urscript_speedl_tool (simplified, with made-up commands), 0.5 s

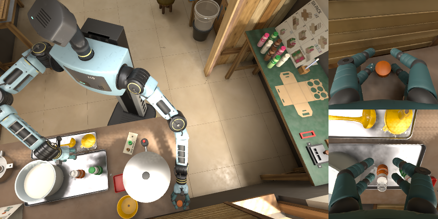R -531 1036 113, 0 100 0, 98 0 20, 36, tips 19 -26 131, 19 26 131, -19 26 131, -19 -27 131. L 97 1162 -148, -5 42 -91, -100 0 5, 29, tips 19 21 131, 19 -24 131, -19 -24 132, -19 25 131. Base. Camera 1192, 0 93 36, 100 0 0

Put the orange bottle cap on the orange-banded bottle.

right: speedl(in_tool([0.000, 0.000, 0.000, 0.00, 0.00, 0.00]), a=5)
right: rq_move(173)
right: set_thumb([0.000, 0.000, 0.000])
right: set_index([0.000, 0.000, 0.000])
right: set_middle([0.000, 0.000, 0.000])
right: set_ring([0.000, 0.000, 0.000])
left: speedl(in_tool([0.000, 0.000, 0.000, 0.00, 0.00, 0.00]), a=5)
left: rq_move(229)
left: set_thumb([0.000, -0.012, 0.000])
left: set_index([0.000, 0.017, 0.000])
left: set_middle([0.000, -0.007, -0.002])
left: set_ring([0.000, 0.008, 0.000])
set_base([0.000, 0.000, 0.000])
